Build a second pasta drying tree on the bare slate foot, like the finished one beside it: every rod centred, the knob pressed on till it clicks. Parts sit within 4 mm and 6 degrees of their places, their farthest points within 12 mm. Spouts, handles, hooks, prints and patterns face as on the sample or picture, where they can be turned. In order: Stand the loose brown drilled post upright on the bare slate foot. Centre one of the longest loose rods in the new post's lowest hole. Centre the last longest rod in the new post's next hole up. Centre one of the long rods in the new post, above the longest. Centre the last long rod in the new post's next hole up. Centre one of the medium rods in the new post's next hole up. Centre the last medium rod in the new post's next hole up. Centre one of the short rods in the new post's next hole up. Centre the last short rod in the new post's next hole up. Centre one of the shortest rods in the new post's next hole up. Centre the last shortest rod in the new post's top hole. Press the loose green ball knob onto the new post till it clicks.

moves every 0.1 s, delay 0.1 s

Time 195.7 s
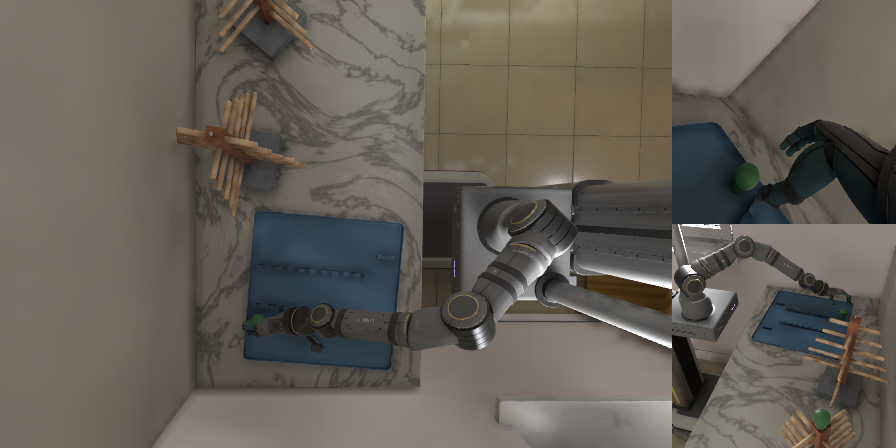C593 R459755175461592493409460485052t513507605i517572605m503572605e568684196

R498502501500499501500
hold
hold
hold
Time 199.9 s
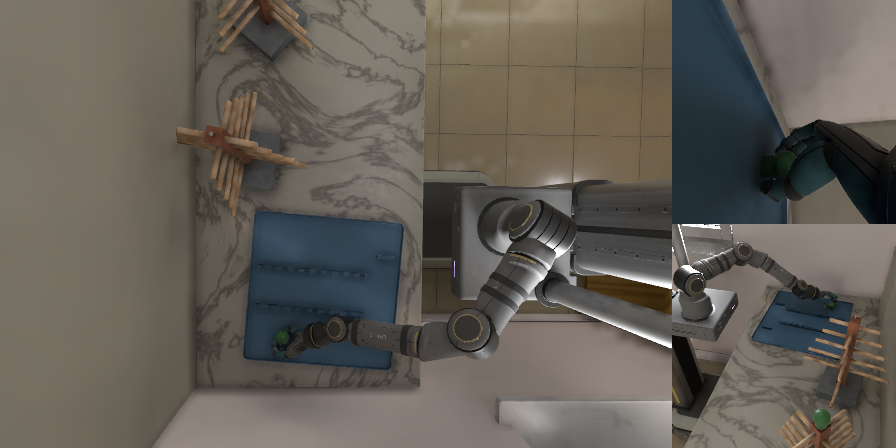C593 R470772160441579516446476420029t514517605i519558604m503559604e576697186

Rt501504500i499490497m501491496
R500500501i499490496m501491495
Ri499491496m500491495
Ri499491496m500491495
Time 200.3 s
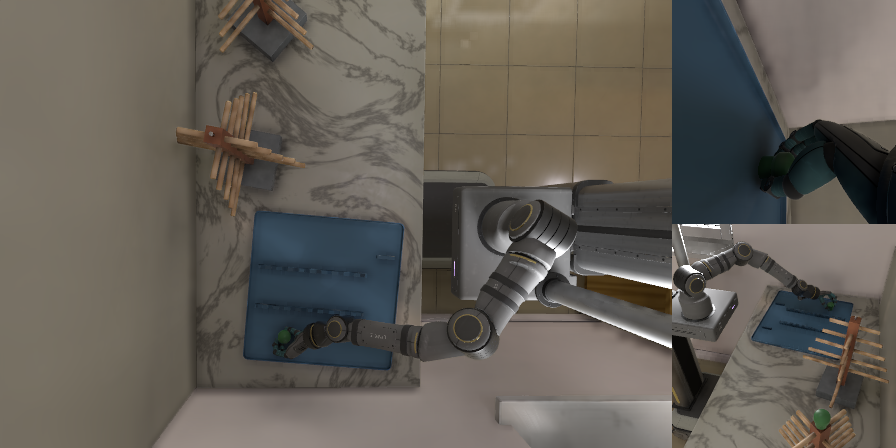C593 R470772160441579516446476420023t514515605i518549602m504552601e576697186

Ri499491496m500491495
Ri499491495
R500498501
R500489501
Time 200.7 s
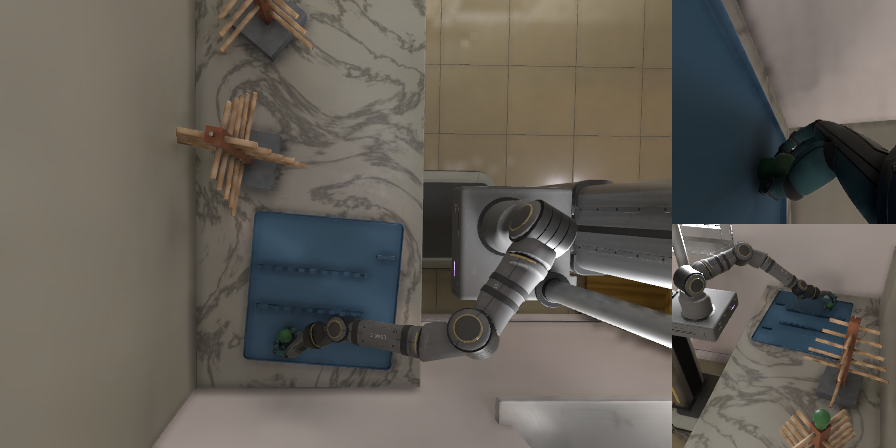C593 R470772160441579516446476420022t514513605i518546601m503549599e576697186

R500478501499501500500
R502470501496503497500
R506468501492505492500
R512473501488507488500
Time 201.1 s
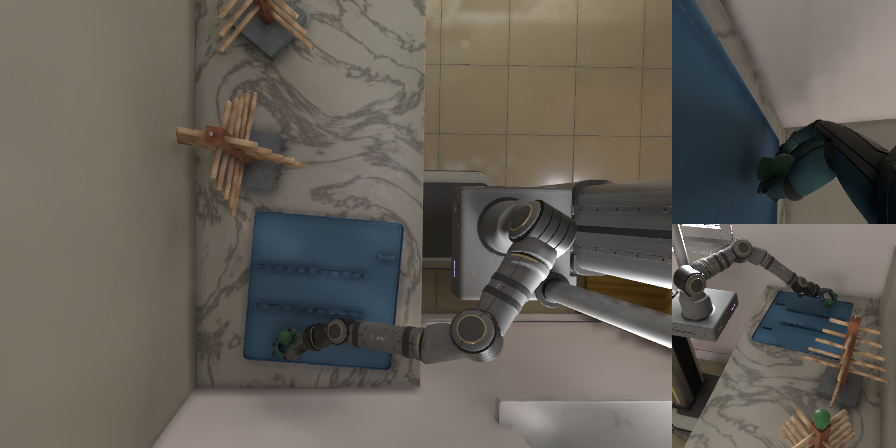C593 R471766160442580516444475421023t515512605i518545600m503548598e576692186

R518477500485508487500
R523483499484508486500
R526487498484508486500
R527491499483508486500
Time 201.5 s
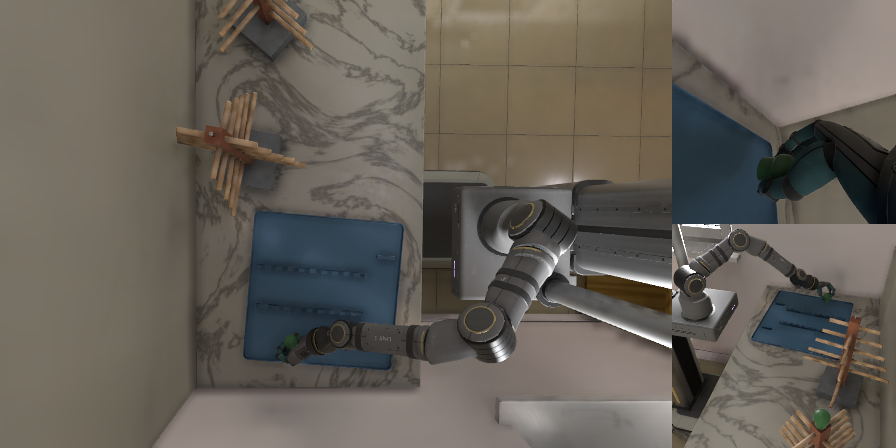C593 R476758160455589507434472430023t515512605i518545600m503548598e575678193

R528493499483509487500
R528495500482509487500
R528496500482509488500
R527497500482509488500
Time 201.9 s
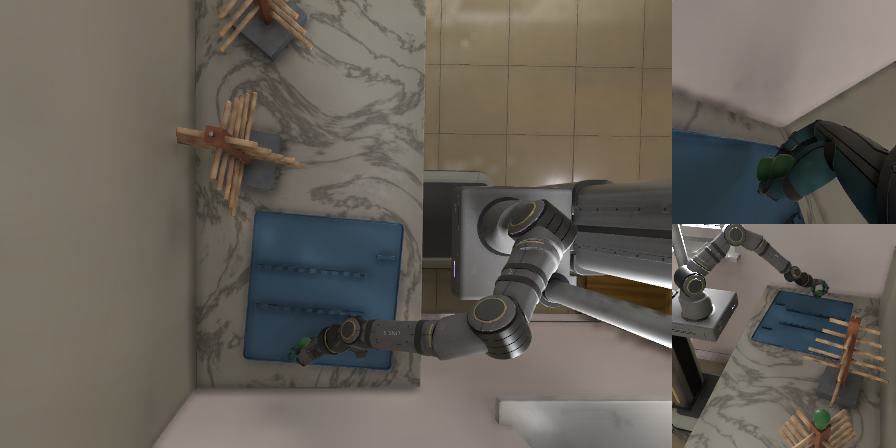C593 R487756159469595492423470444023t515512605i518545600m503548598e577669198

R528498500482508489500
R528499500482508489500
R529501500481508490500
R528502500481509490500
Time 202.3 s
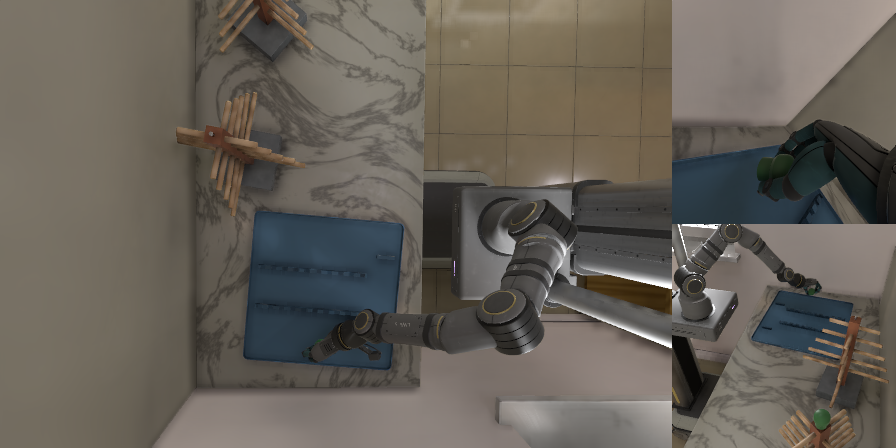C593 R497755158480594474414470459023t515512605i518545600m503548598e579663202

R529504500480509491500
R528506500480508491500
R528508500480508492500
R526512500480508492500
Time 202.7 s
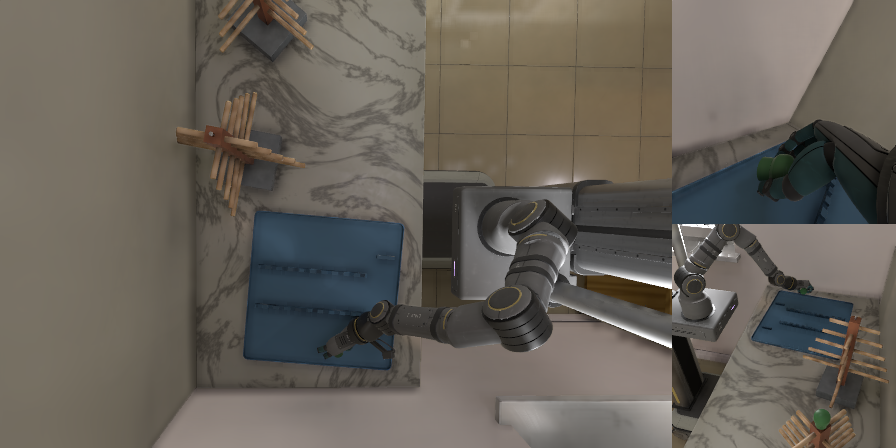C593 R506756157486589456408472474023t515512605i518545600m503548598e580661204

R523517501481508493500
R516524501484507494500
R509529501488505496500e486524487
R503528501
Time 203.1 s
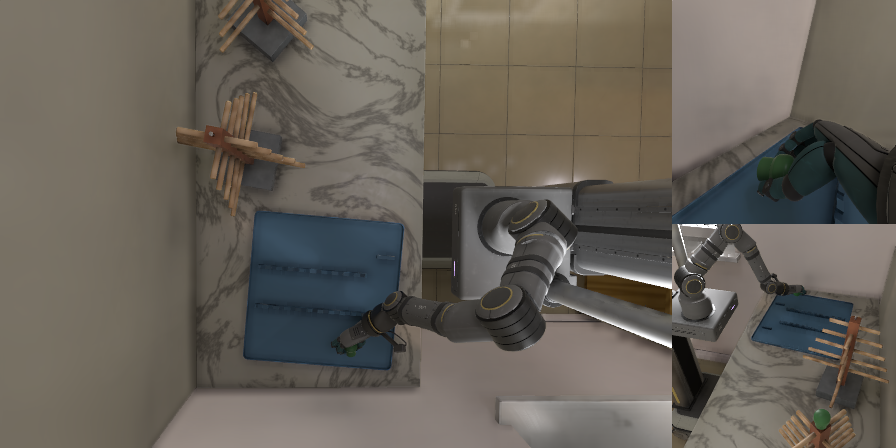C593 R515762156488576436403476490023t515512605i518545600m503548598e577664203

R501523501
R500514501
hold
hold
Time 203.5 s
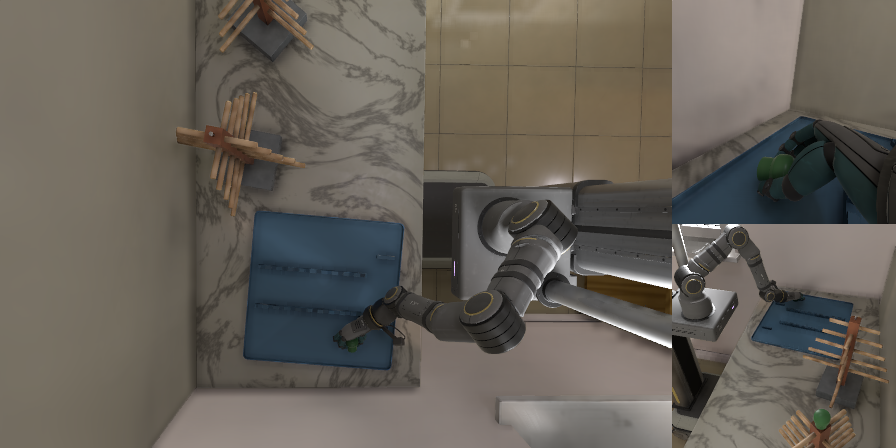C593 R516770156487572432403478494023t515512605i518545600m503548598e573671200

hold
Rt500508499i500495497m501495497
Rt500503500i500498499m500498499
Rt500499500i500501500m500501500
Rt500499500
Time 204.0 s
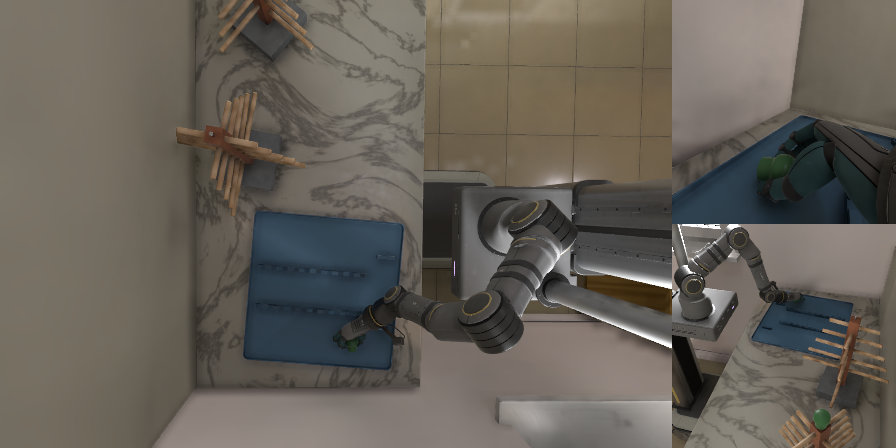C593 R516770156487573432403478494023t515511605i518546600m503548598e573671200

Rt500499500i500502500m500502500
Rt500498500i500502500m500502500
Rt500496499i500509502m499509502
Rt499495499i500516504m500515504
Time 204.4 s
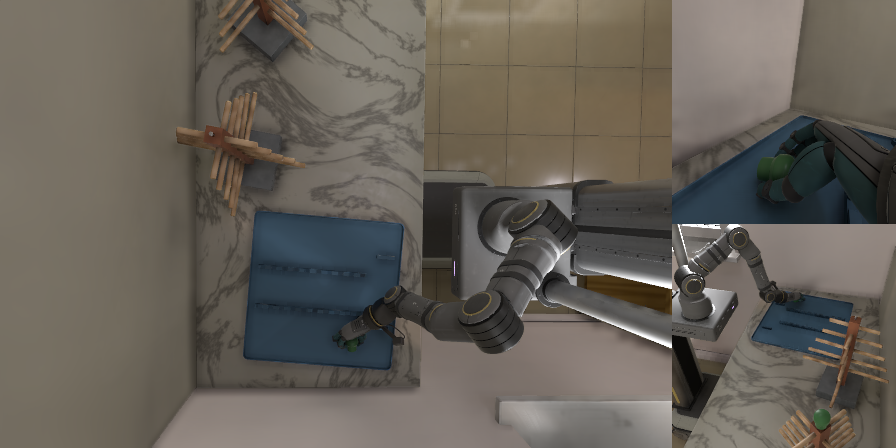C593 R516770156487573432403478494028t514509605i518548600m503550599e573671200

Rt499499499i500516504m500514505
Rt499502500i500512503m501510504
Rt499504500m501505502
Ri500504501m501503501
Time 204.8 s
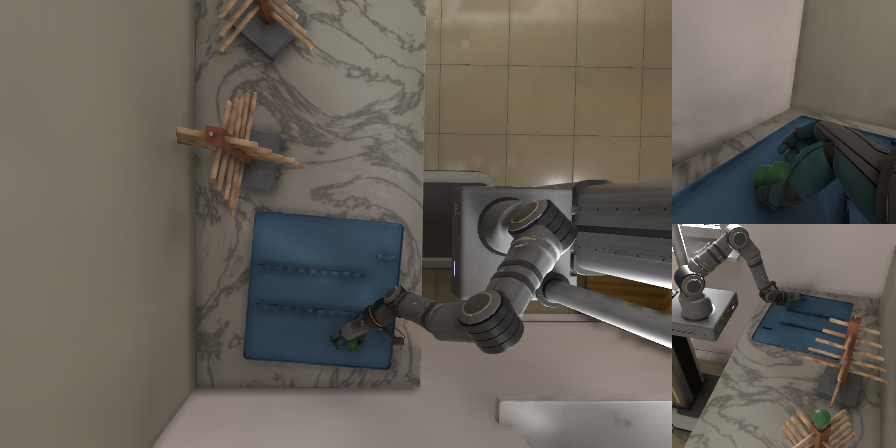C593 R516770156487573432403478494047t514506604i518565605m503566604e573671200

R500497501
R500487501
R500475501
R500467501
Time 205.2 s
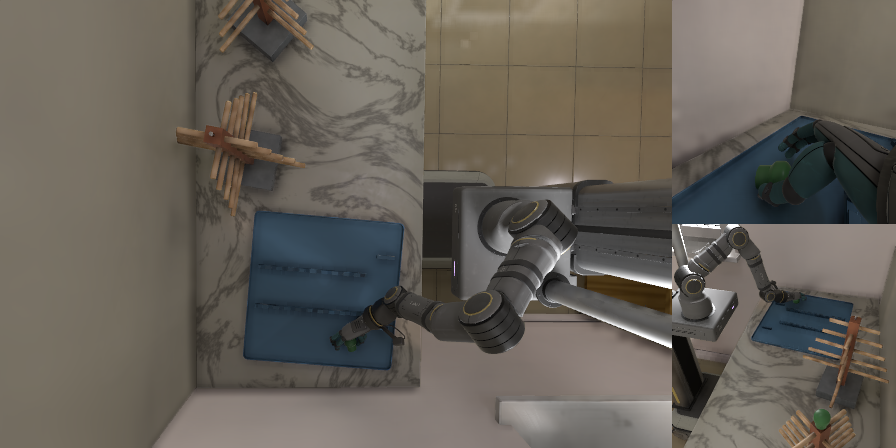C593 R516770156487573432403478494047t513509604i518569606m503568605e574670200

R500466501
R500476501m500501500
hold
hold
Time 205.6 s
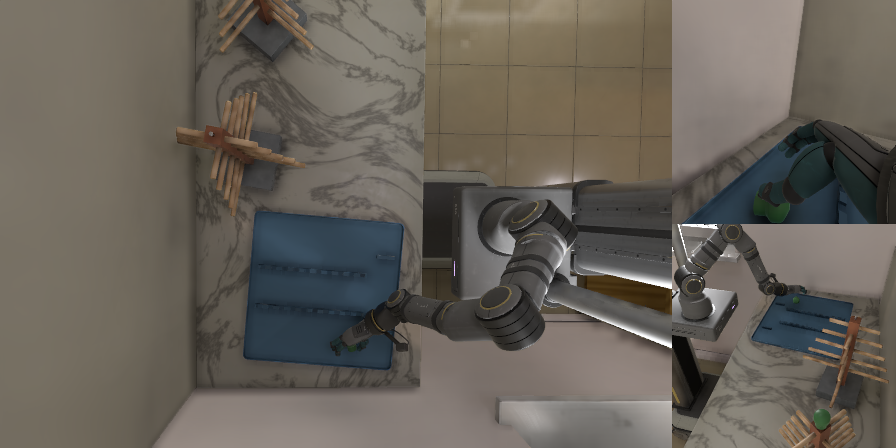C593 R516760156487573432403478494047t513509604i518569606m504568605e578662204

R499499501
hold
hold
R500499500504498501500t500498500i500503500m500502500
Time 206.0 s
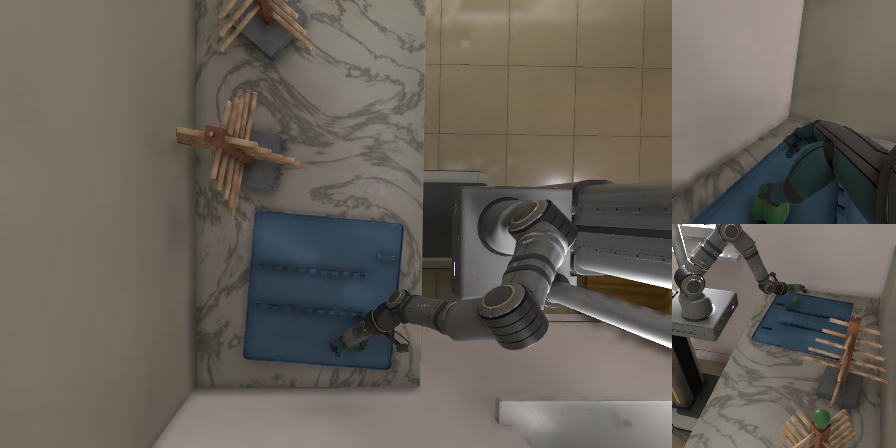C593 R516758156487573432403478494047t513509604i518569606m504569605e578661205

R501498500510496503500
R502497500515494505500
R503497500518493506500
R504497500520493507500
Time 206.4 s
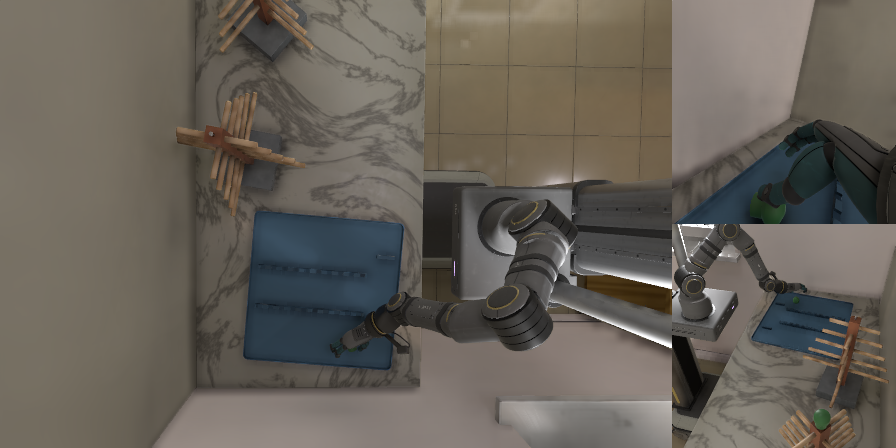C593 R516758156488578439404476488051t513508604i518571606m503571605e580660204

R504497500521493508500
R504497500521492509500
R504497500520492509500
R504498500520492509500e522499487
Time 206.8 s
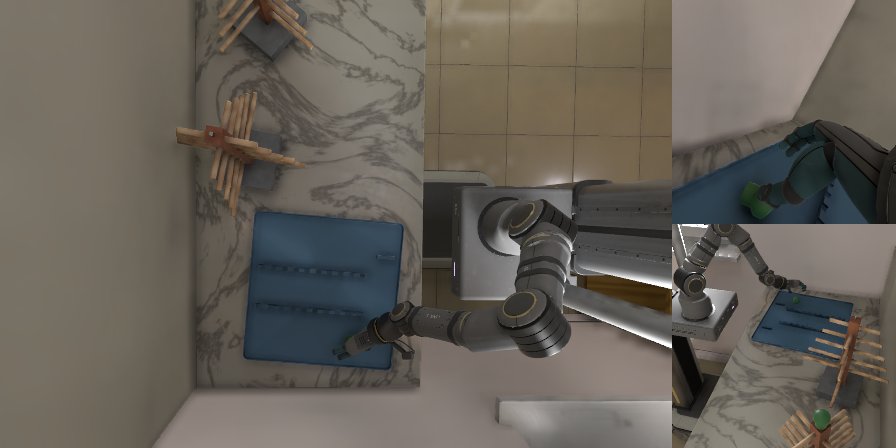C593 R518757156485590458408472473051t513508604i518572606m503571605e586657202

R504498499520492509500
R504499499520492510500
R504499500519492511500
R504499500519492512500
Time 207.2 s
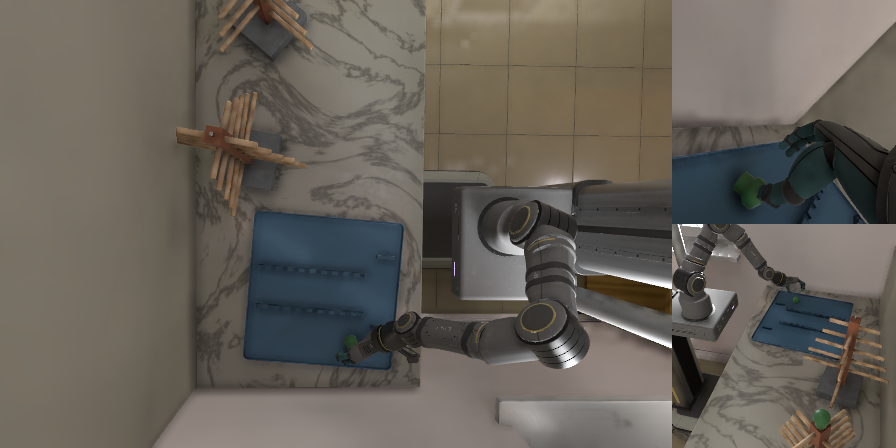C593 R519757156478595479415471457051t513508604i518572606m503571605e593657198

R504499500518492512500
R505500500518493512500
R505500500518493512500
R505500500518492513500
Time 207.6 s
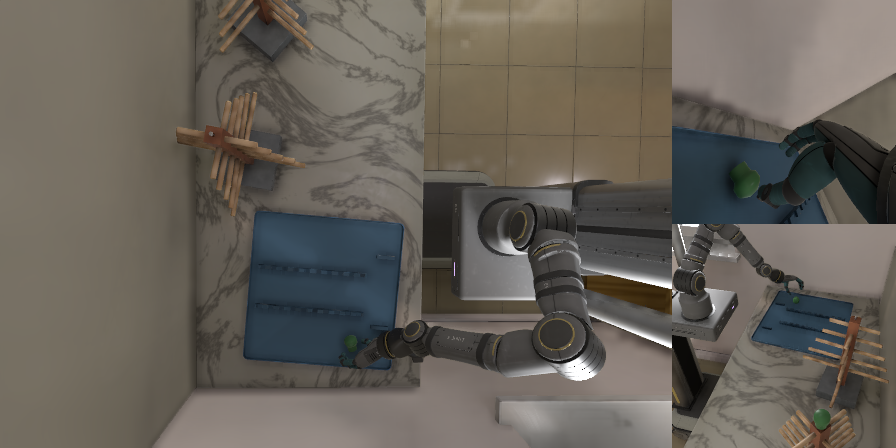C593 R520757157466594498424471443051t513508604i518572606m503571605e602660192

R505500500517492513500
R504500501515493512500
R503501501513494511500
R502501501510496509500
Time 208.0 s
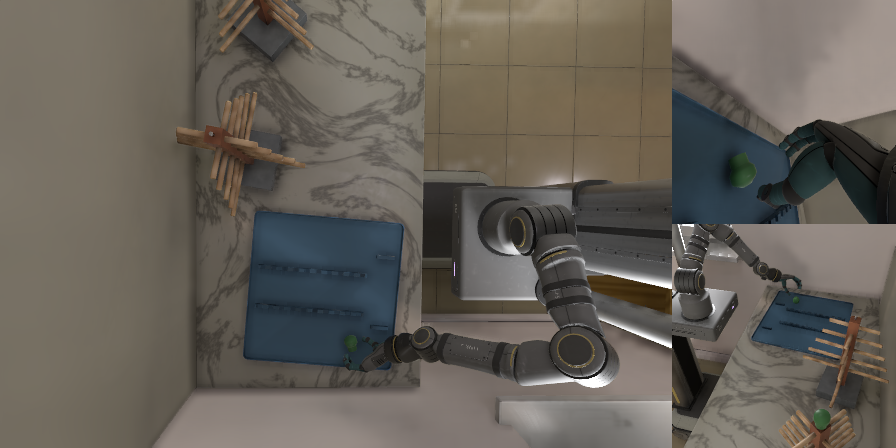C593 R521757157451586513434473430051t513508604i518572606m503571605e613666185

R501502500507497507500
R500501500504498505500
R500501500503498503500
hold
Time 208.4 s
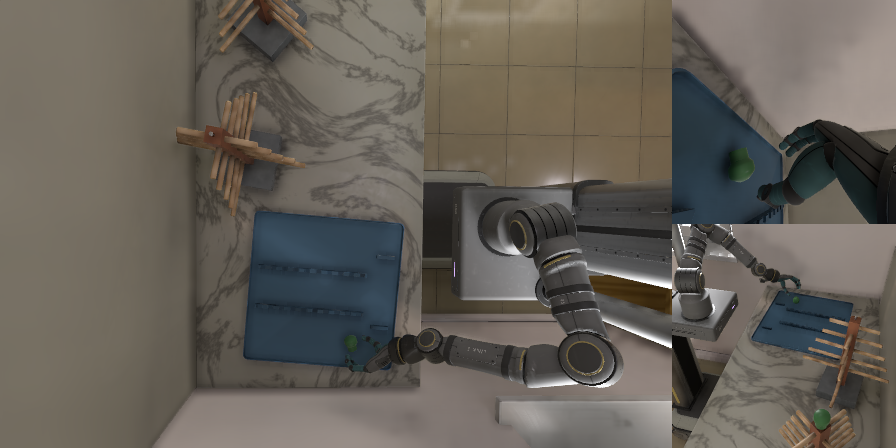C593 R522757157443580519439475425051t513508604i518572606m503571605e619672182

R500500501
hold
hold
hold
R498509499
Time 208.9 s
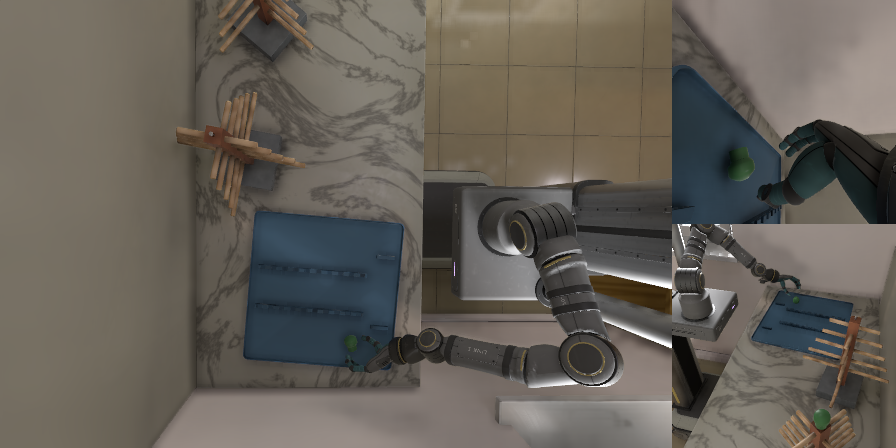C593 R522757157442579520441475424051t513508604i518572606m503571605e620672181

R496519498
R495529496
R494532495501500500500
R495529495
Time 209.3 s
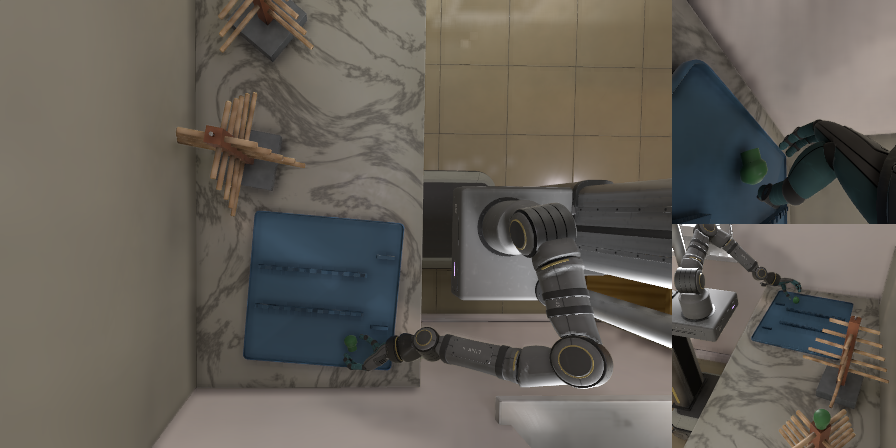C593 R521764156442579520440475424051t513508604i518572606m503571605e618677179

R496523496500500500500e498524491
R497514498
hold
hold
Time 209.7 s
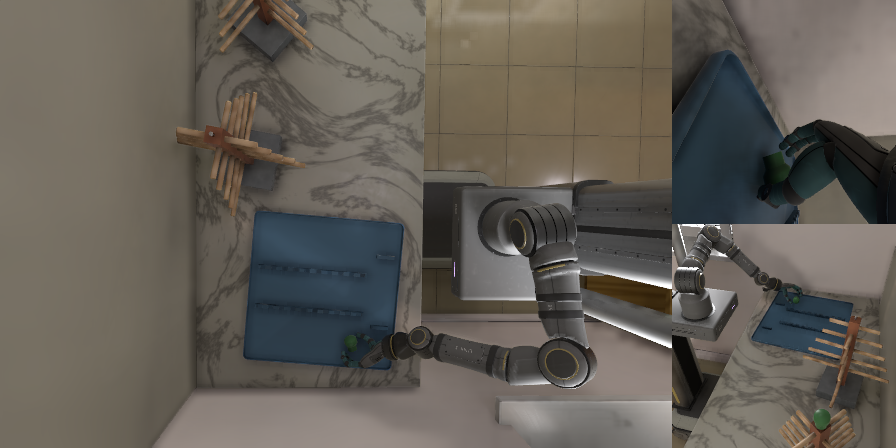C593 R520771154442579520440476424051t513508604i518572606m503571605e617685176

R500500501
hold
Rt500501500i500494500m500493500
Ri500493501m499495502
Ri501489499m500490498
Rt502510500i501489498m500490497
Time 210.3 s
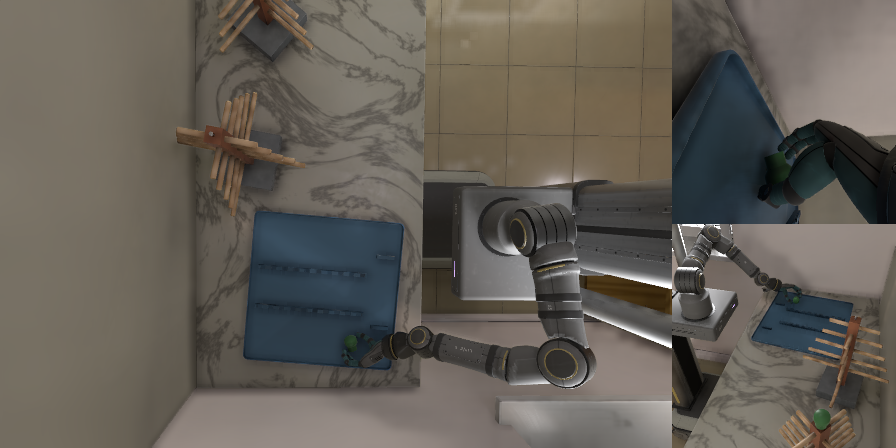C593 R520772154442579520440476424046t512508604i518566606m503566606e617686175

Rt502513500i501489498m500490497
Rt502512500i500490497m500490496
Ri499490497m500491496
Ri499490497m501491496
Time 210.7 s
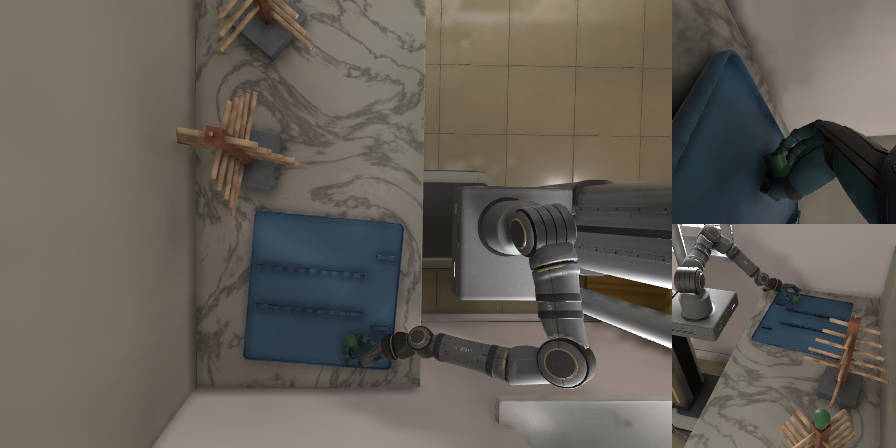C593 R520772154442579520440475424029t514514605i519556604m503555602e617686175

Ri499490497m501491496
Rm501491495
Ri499491496m500491495
Ri499492497m500492496
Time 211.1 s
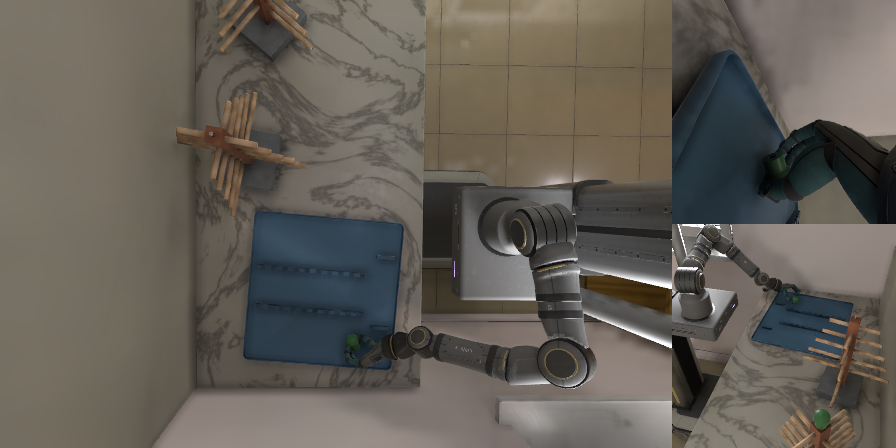C593 R520772154442579520440475424029t513511605i519552603m504552600e617686175

hold
hold
R499490501
R499480501499500499500
R499476501495502496500
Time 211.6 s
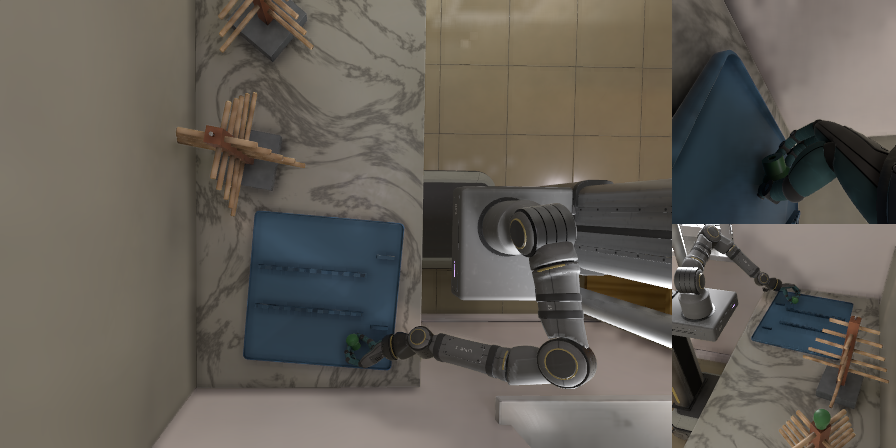C593 R520771154442579520440476423029t514509605i519551602m504550599e617685176

R498480502491504493500
R497487503487505490500
R496492504485506488500
R496495503483506487500
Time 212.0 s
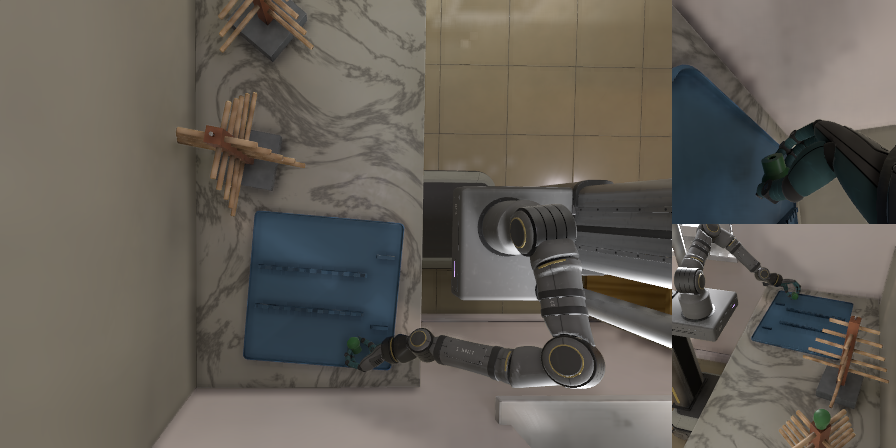C593 R520765154446583516437474427028t515509605i519550602m504550599e613675180

R496496502482507487500
R496497503482507488500
R496498503482507488500
R497498504482506488500
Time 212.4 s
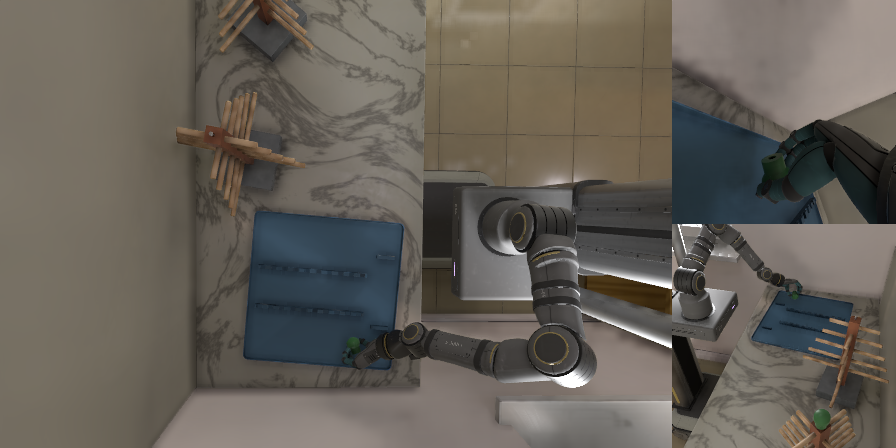C593 R519763155462592500426470439028t515509605i519550602m504550599e602667186

R496498504482506488500
R497498504481506489500
R496498503481506490500
R497498503481506490500
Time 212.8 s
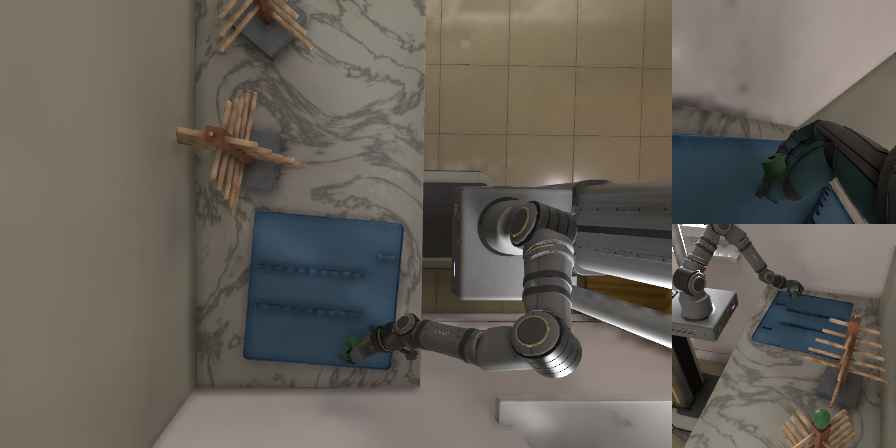C593 R518763155474595482418468452028t515509605i519550602m504550599e592662193

R497498504481507490500
R497499504480507490500
R497499504480507491500
R497500504480506491500
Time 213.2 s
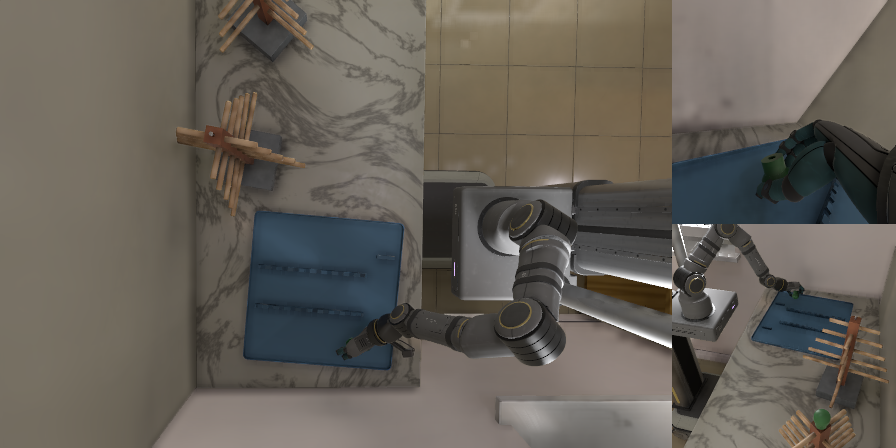C593 R517763155482591462411469467028t515509605i519550602m504550599e585661199

R497500504480506492500
R497501504480506492500e484508506
R498501504479506493500
R498501504479506493500
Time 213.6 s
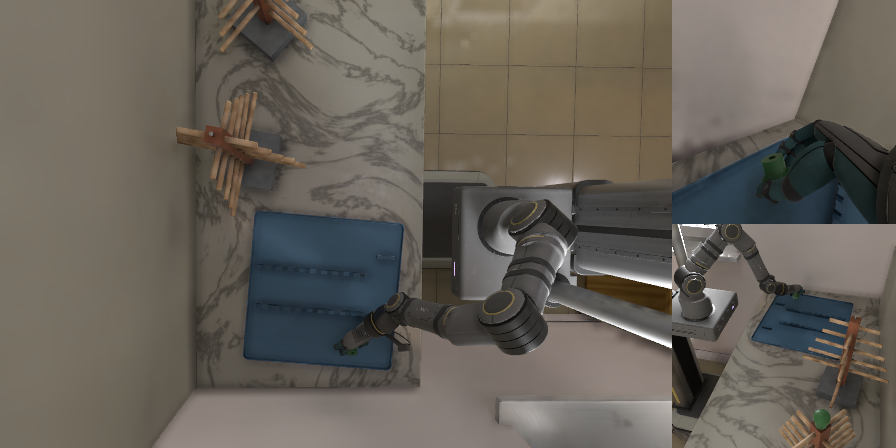C593 R517762156487581443406472481028t515509605i519550602m504550599e578663202

R498503503480506494500
R498510503484505495500
R499517502488504497500
R500521502
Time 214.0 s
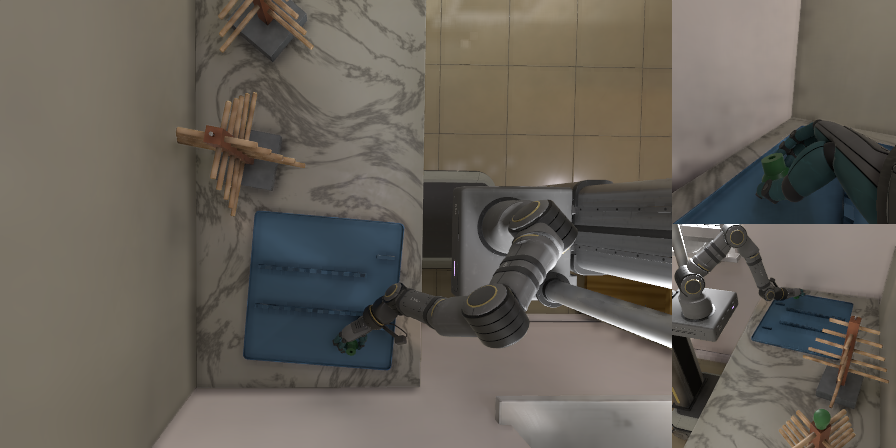C593 R516763156488566426403476494028t515509605i519550602m504550599e573668203

R500519501
R500512501
R500506501
hold
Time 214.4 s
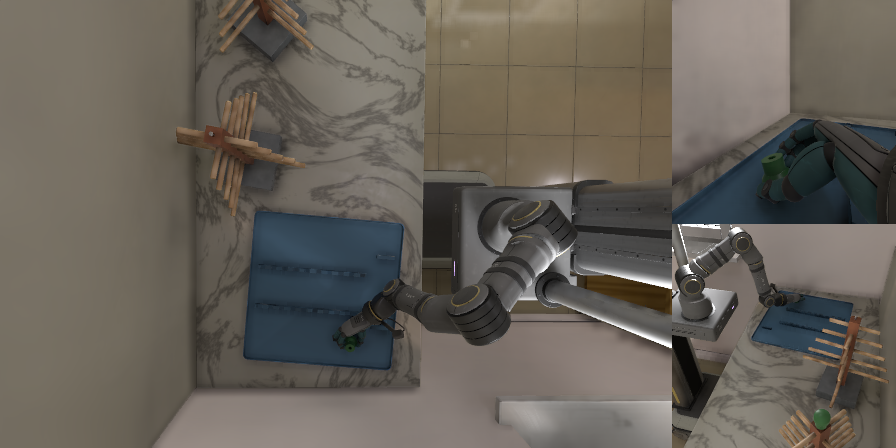C593 R516770156487562423403476497028t515509605i519550602m504549599e569674202

hold
Rt499510499i500496498m500496498
Rt499503500i500498500m500499500
Rt500499500i500501500m500501500
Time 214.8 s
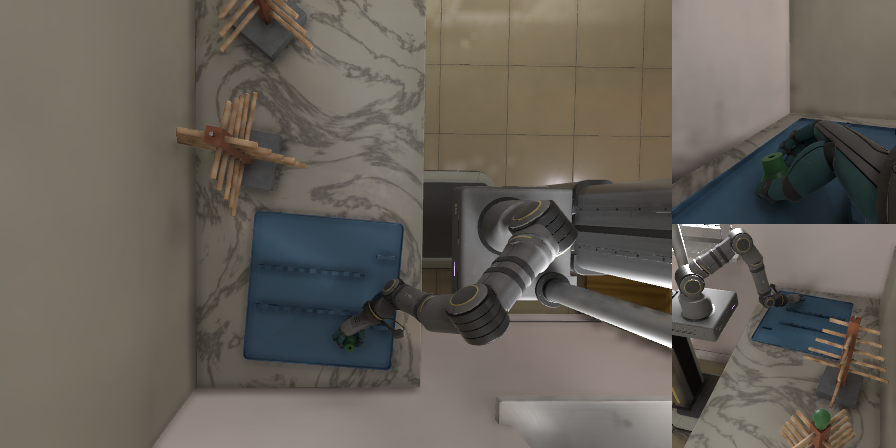C593 R516770156487562422403476498028t516509605i519551602m504549599e569675202

Rt500499500i500501500
Rt499498500i500502500m500502500
Rt499497499i500502500m500503500
Rt499495499i500508501m500509502
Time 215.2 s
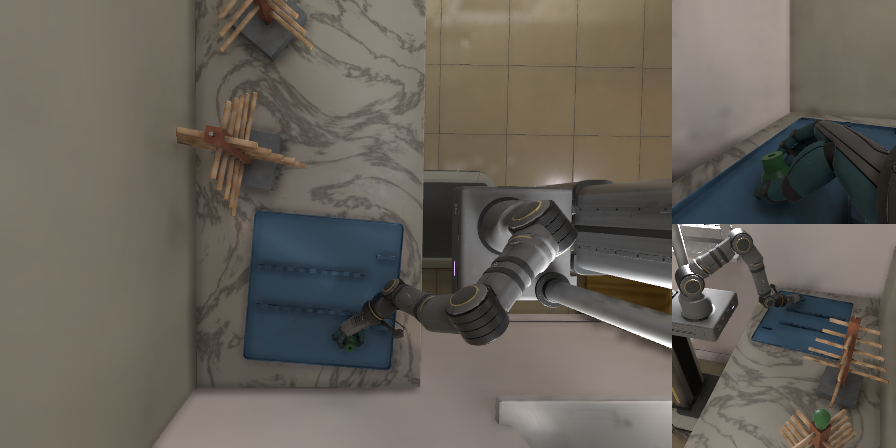C593 R516770156487562423403477497032t517507605i519552602m504551599e569675202

Rt498499499i500512502m500513504
Rt498503500i499512503m500513505
Rt498505500i499509502m500509504
R500497501t498504500m500505502
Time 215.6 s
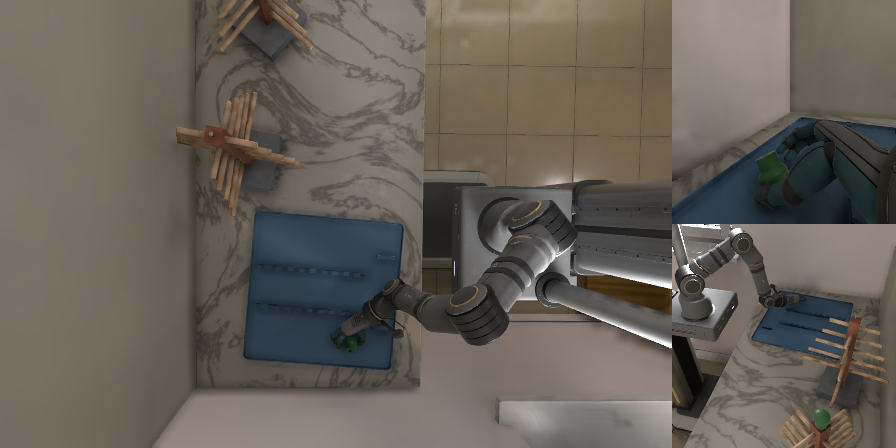C593 R516770156487562423403477497046t515505604i519564604m504563603e569675202

R500486501m500503501
R499474501i500501500
R500467501i500501500e515473508
R500467501
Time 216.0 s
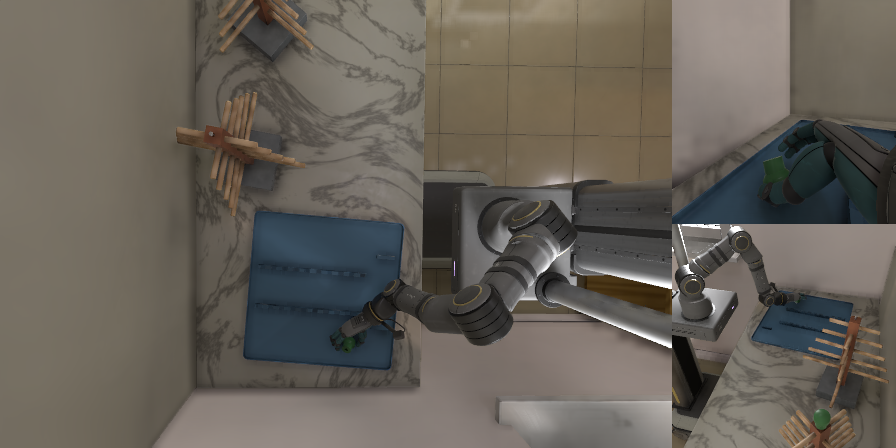C593 R516767156487562423403476497047t513509604i518568605m504569605e570672203

R500477501
hold
hold
hold
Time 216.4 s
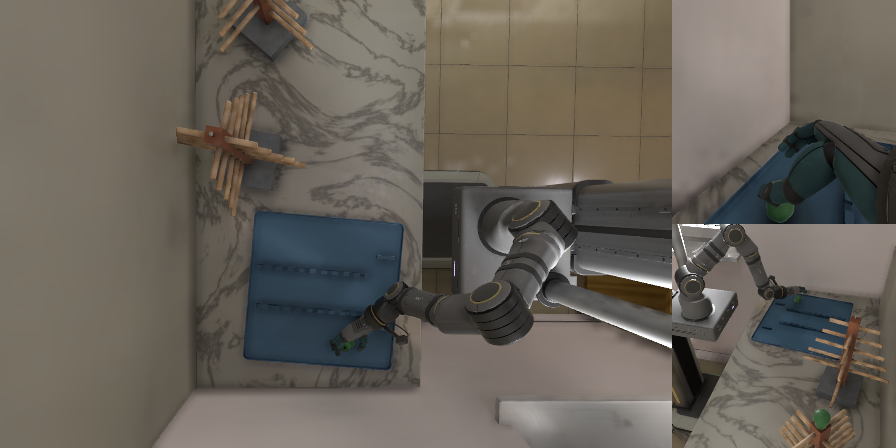C593 R516758156487562423403477497047t513509604i518569605m504569605e574665205

R500499500
Rt500498500i500503500m500503500
R500498501504498501500
R501497502509496504500
R502496502514494506500
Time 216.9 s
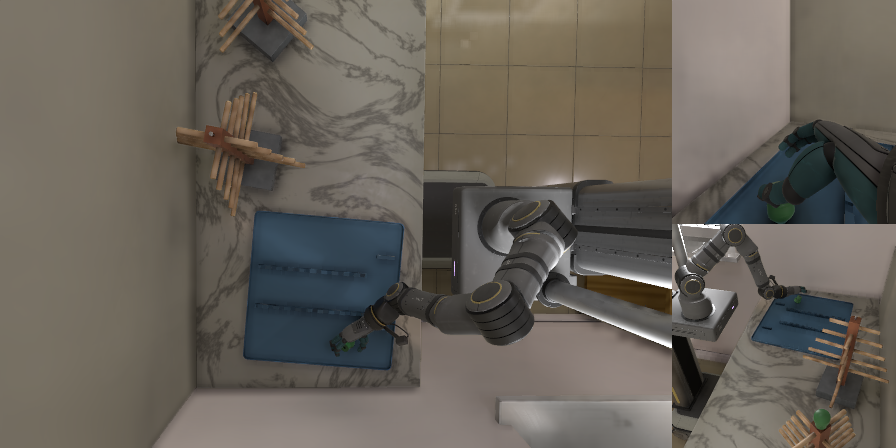C593 R516758156487563423403476497050t513508604i518571605m504571605e574664205

R504497502516492508500
R503496502518491509500
R504496503518491510500
R503495503518491510500
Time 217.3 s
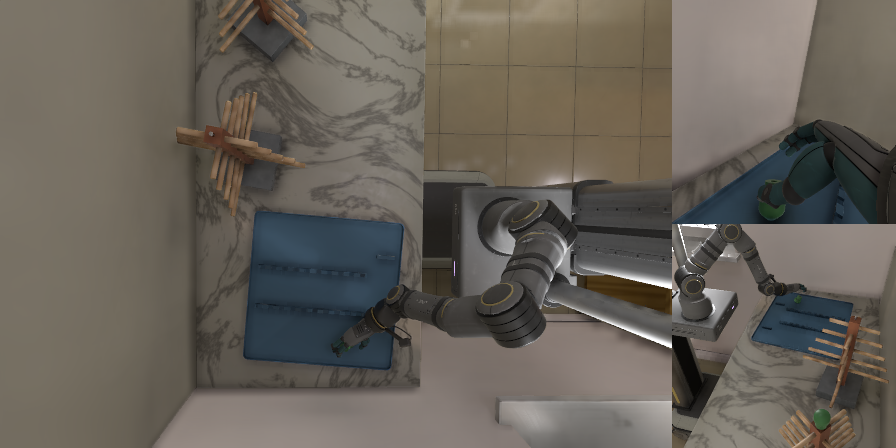C593 R517757157488575435406470483052t513507604i518571605m504572605e578661205

R504496502518491510500
R504496502517491511500
R505497502517491512500
R505497503516491512500
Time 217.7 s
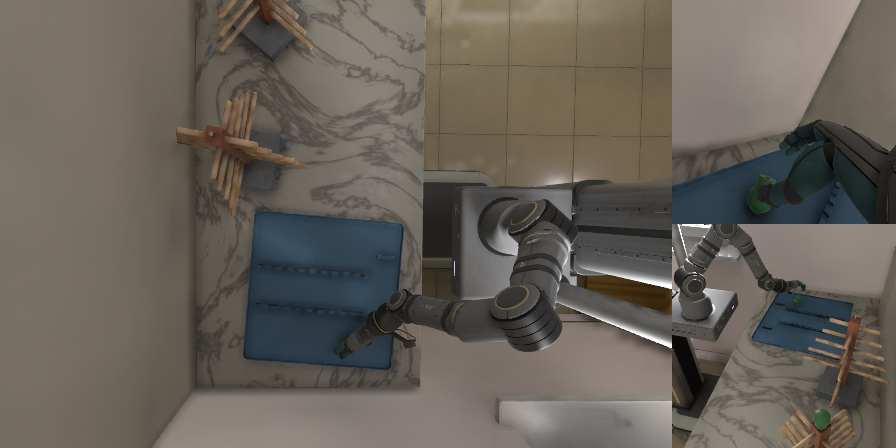C593 R518756158484586451413464466052t513507604i518571605m504572605e583658205

R504498503516491512500
R504498502514492511500
R503499502511494510500
R502500501508495508500e510500493
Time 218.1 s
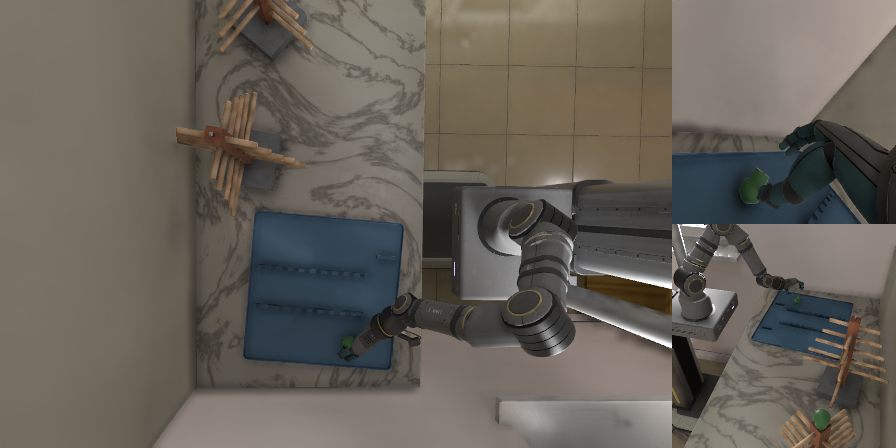C593 R520756159476591466423461450052t513507604i518571605m504572605e587656203

R501500501506496506500
R501500501505497504500
hold
R500500501
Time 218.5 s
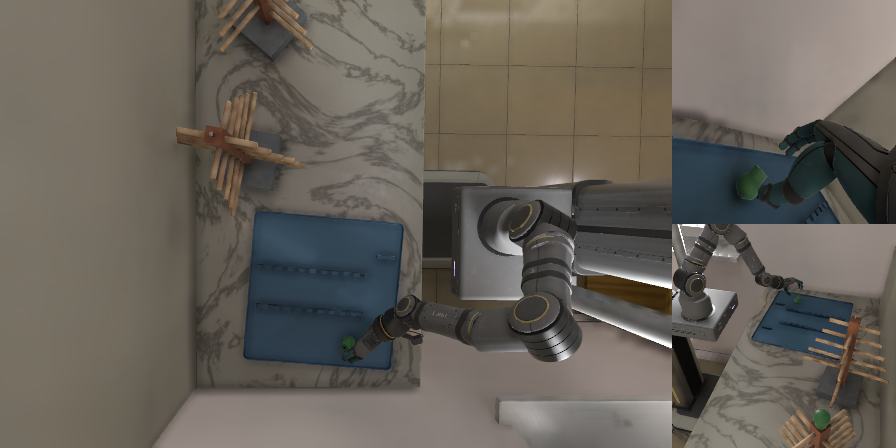C593 R520756159470591472429459443052t513507604i518571605m504572605e589657201

hold
hold
hold
R496509500501500501500
R493518498
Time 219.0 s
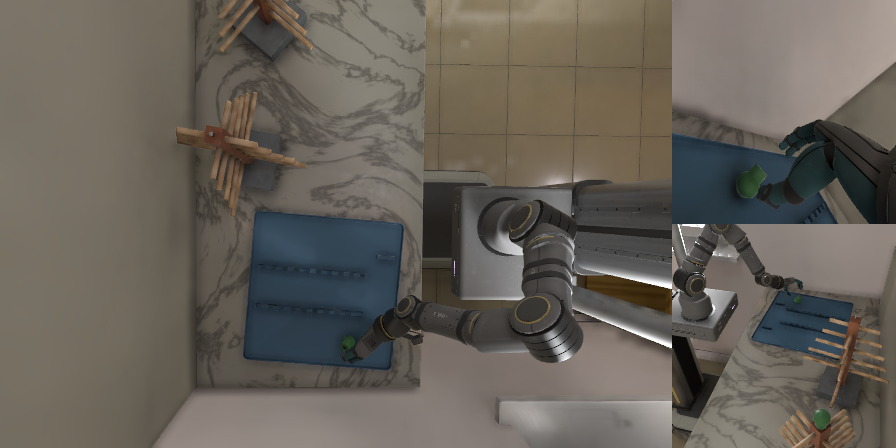C593 R520756159469591473430459442052t513507604i518571605m504572605e590657201

R490527496
R489530494
R490528494
R492522495
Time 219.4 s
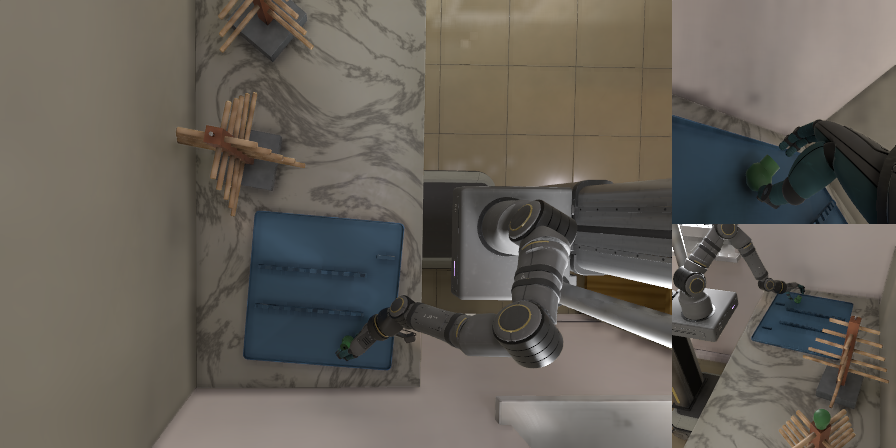C593 R517765157469591474430460441052t513507604i518571605m504572605e586663196

R495513497
hold
hold
hold
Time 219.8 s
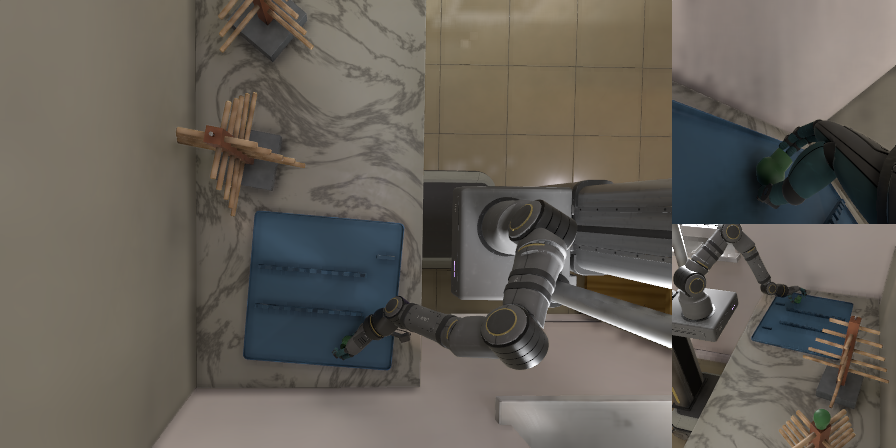C593 R515770156469591474430459441052t513507604i518571605m504572605e583669194

hold
Rt501505500i500495500m500495500
Rt502514501i500493501m499494502
Rt501514500i501491500m499491499
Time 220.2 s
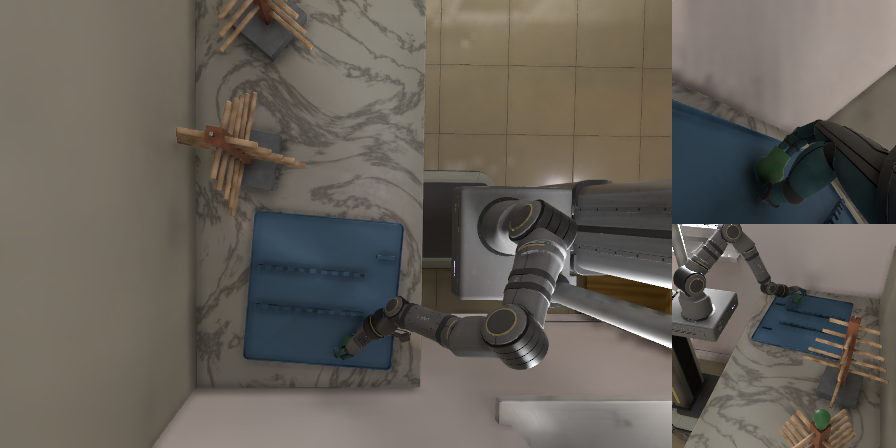C593 R515770156469591474430459441047t513509605i518569605m504569605e583669194

Rt501516499i501489499m500490498
Rt500517498i502489499m500490497
Rt500517498m501490497
Rt500517497m500490496
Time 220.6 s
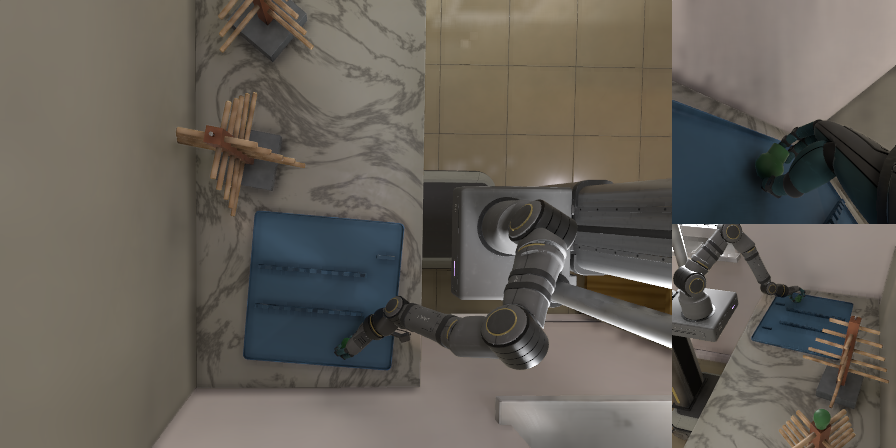C593 R515770156469591474430459441032t512518606i521568606m503558603e583669194

Rt500517497m500491496
Rm500491495
Rt500517497m501491495
hold
